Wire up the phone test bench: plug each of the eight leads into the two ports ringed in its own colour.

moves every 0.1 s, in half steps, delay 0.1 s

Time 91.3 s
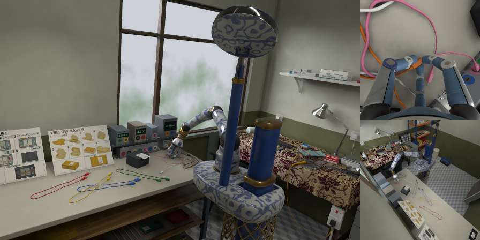C515 R502701727462588473414477546012t500485646i511506644m488508645e571602692

R504500504479500530500t500502499i502501501m501498499
R504500504480500531500t500501500i503502502
R503502503480500531500i502501501m500498500
R504502501479500530500m500499500
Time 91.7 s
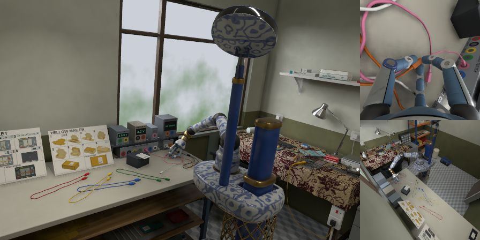C515 R502701727442571459421464551013t500485646i512507645m488508645e580615696

R504502504479500530500t500501500
R504502504480502528500i501500501
R503504500489502517500m500499500
R501502499
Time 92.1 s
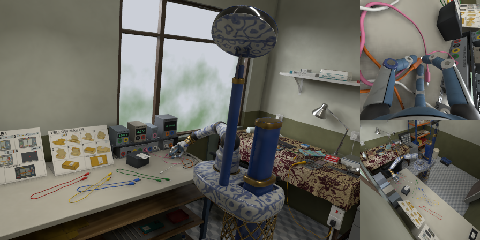C515 R503700728430553451429458556014t500485646i512507645m487508646e582630696

R500500500499500501500
R500500500
hold
Rt500502499i498499499m502498499
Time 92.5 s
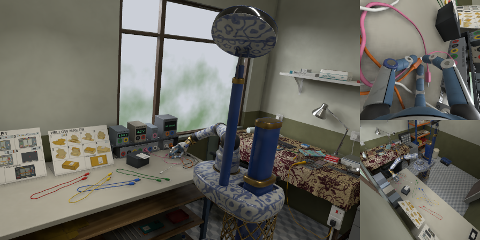C515 R503701728429550451430457557015t500485646i513507646m487508646e583632696

Rt500505498i494497497m507496497
Rt500506497i493496496m508495496
hold
hold
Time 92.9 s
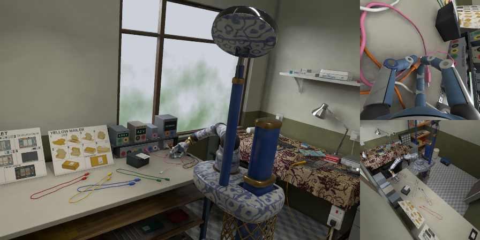C515 R503701727429550451430457557009t500486646i508505644m489508646e583632696

R500496500
R500492500
R500488500
R500484500
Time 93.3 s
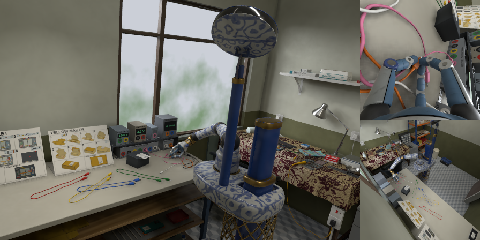C515 R503700727429550451430457557007t500486645i506503642m490509645e583631696

R500480500
R500476500
R500476500
R500480500
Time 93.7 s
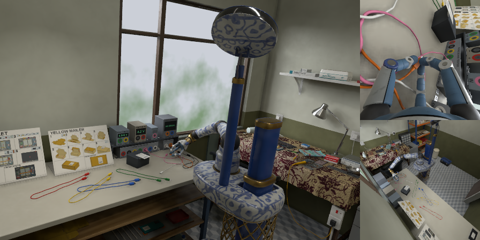C515 R503695727429550451430457557007t500486645i506503642m490509645e584628696

R500486500
hold
hold
hold
R500510500
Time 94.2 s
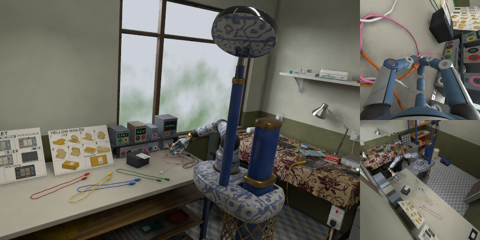C515 R503693728429550451430457557007t500486645i506503642m490509645e585626696

R500522500
R499528499
R500530500
R500526500
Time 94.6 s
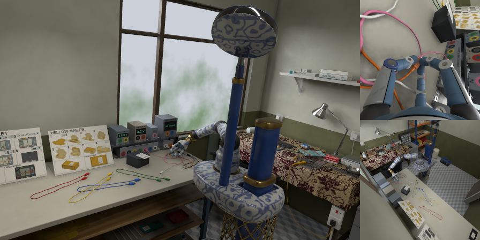C515 R503697727429550450430457557007t500486645i506503642m490509645e583629696

R500518500
R501512499
R501510499
hold
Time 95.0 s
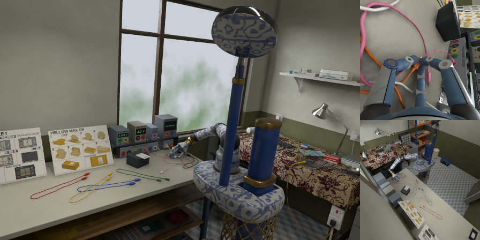C515 R503701727429550450430457557007t500486645i506503642m490509645e582633696

hold
R500498500t500505498i498499499m506492496
R500494500t500507497i496498498m508491495
R500486500t500508497i495497498m510490494
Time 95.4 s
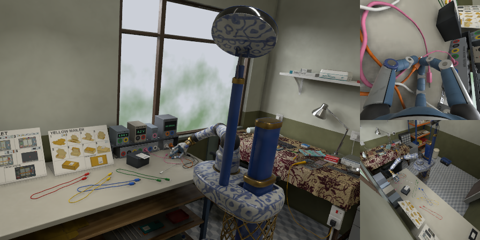C515 R503702727429550451430457557006t500487645i506503642m490510645e582633696

R500476500t500507497i498499499m508492495
R500472500t500508497i497499499m509491495
R500472500t500509496m509491494
R500474500
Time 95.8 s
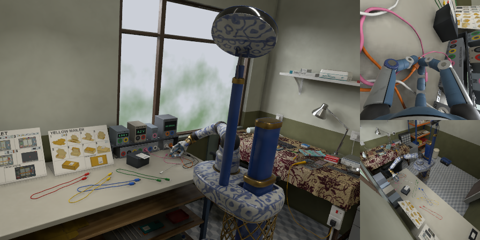C515 R503698727429550451430457557004t500487646i504502642m491509645e584629696

R500478500i497498498
R500486500
hold
hold
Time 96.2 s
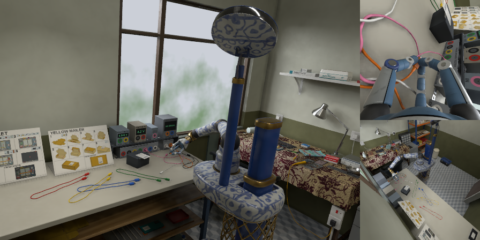C515 R503693727429550451430457557004t500487646i504502642m491509645e585626696

hold
hold
R501496501500504500500
R501490501499512499500
R503480503500520497500e547466496
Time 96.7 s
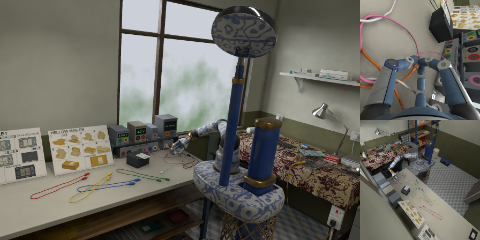C515 R503693728428550452431457559004t500487646i504502642m491509645e585625696

R507474504500528497500
R508470506499532499500i496498498m510490493
R506468506499534499500t500511495i495497497m512489492
R506468506497534497500
